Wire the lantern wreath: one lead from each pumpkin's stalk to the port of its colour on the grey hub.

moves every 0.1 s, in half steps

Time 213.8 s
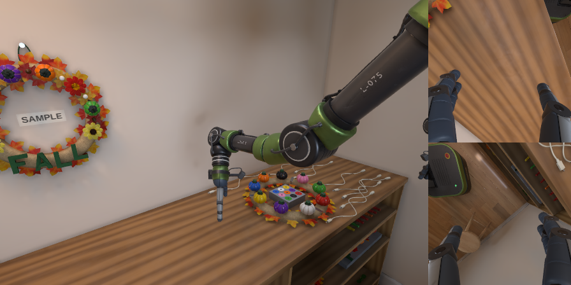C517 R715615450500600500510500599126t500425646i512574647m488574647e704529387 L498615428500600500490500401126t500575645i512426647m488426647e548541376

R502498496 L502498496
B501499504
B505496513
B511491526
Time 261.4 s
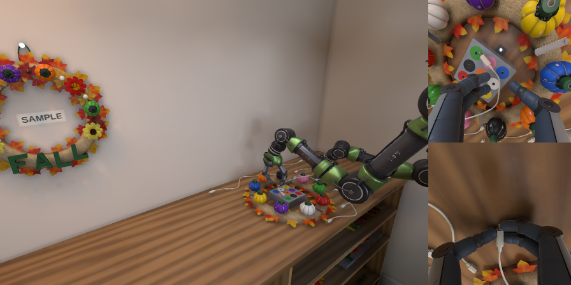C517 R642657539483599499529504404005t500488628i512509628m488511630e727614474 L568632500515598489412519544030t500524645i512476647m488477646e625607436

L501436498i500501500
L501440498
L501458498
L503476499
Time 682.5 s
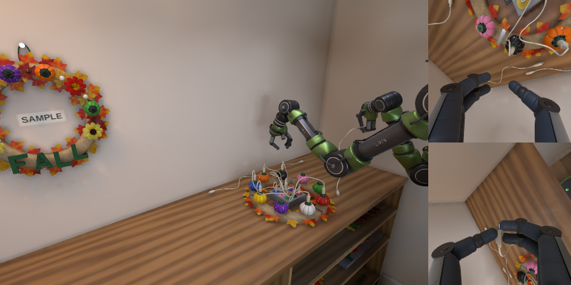C517 R688577536514586549506549413004t500488628i512509629m488510630e719612473 L586601540532589531405531511030t500524646i512477647m488477647e621592457

R485390479549516503500 L498480504531482472500
R497392481549516501500 L500484504531484472500
R505392487549516501500 L500486504531484472500
R520392500548518500500 L500488504531484472500
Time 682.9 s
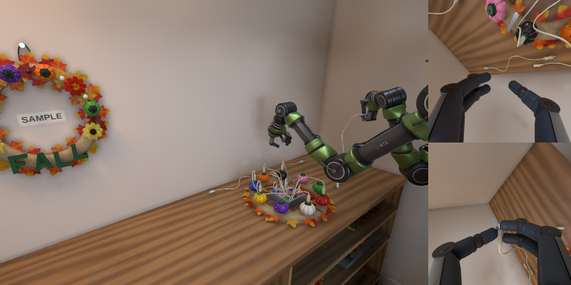C517 R686560534518571569499570428004t500489628i512509629m488511630e712610471 L585599541541577549410543508030t500524646i512477647m488477647e619595452

R531390515547520502500 L501490503530482474500
R541396537542520504500 L501492503532482474500
R547404559536518506500 L502492505532482474500
R541428578529514508500 L502494505530484474500
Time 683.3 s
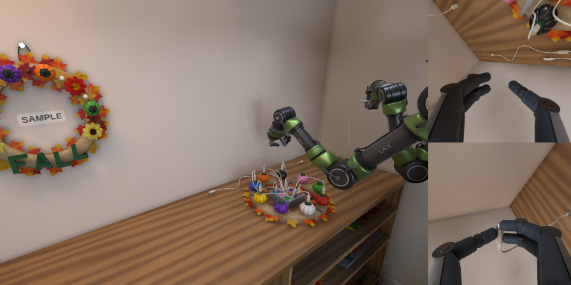C517 R691543539524554581491584447004t500489628i512509629m488511630e706607473 L585597543546561565416554508030t500524646i512477647m488477647e619599446

R530450588520510508500 L502496505530484474500
R509474588512506507500 L503498503530484474500
R495488580 L502498501527484477500
R490496556 L502498501520488482500
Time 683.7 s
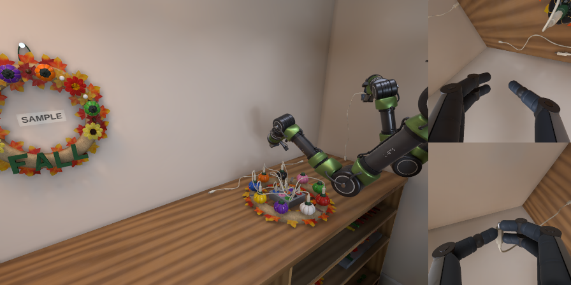C517 R694537552526548584485588455004t500489628i512509629m488511630e705605482 L585596544547543577423563511030t500524646i512477647m488477647e621603440

R494498530504500502500
L503498499
hold
R503500499
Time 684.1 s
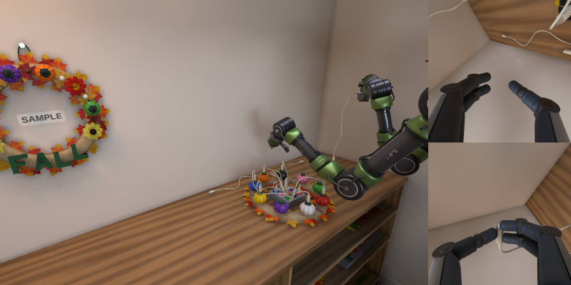C517 R692537556526547584484588456004t500489628i512509629m488511630e705605483 L585596544546537581426566512030t500524646i512477647m488477647e622605438

hold
Rm500491494
hold
hold
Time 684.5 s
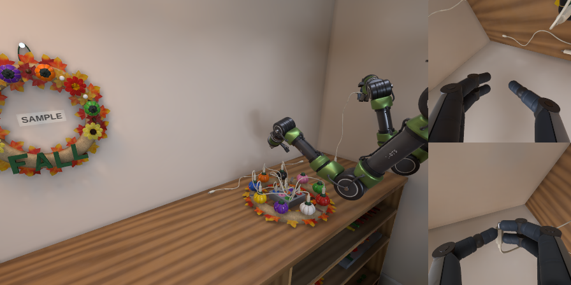C517 R692537556526547584485588456004t500489628i512509629m488510630e706605483 L585596544546537581426566512030t500524646i512477647m488477647e622605438

hold
hold
hold
hold
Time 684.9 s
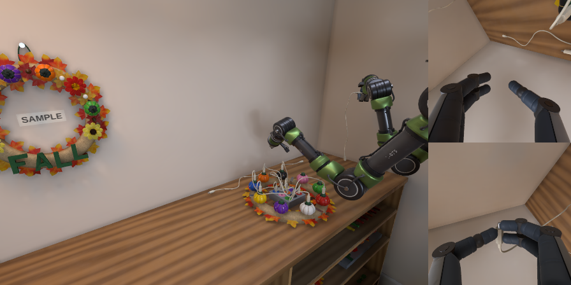C517 R692537556526547584485588456004t500489628i512509629m488510630e706605483 L585596544546537581426566512030t500524646i512477647m488477647e622605438

R485518500498496504500
R467538501496490505500
R447560502494482508500
R438572503493474512500
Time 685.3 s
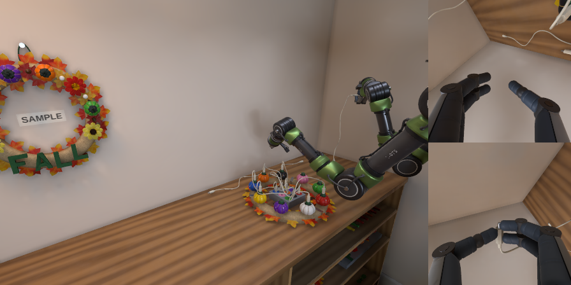C517 R688541557522548585485587454004t500489628i512509629m488510630e708606482 L585596544546537581426566512030t500524646i512477647m488477647e622605438

R431582504491468516500
R427586504490464518500
R422590505490462520500
R420592504488462519500
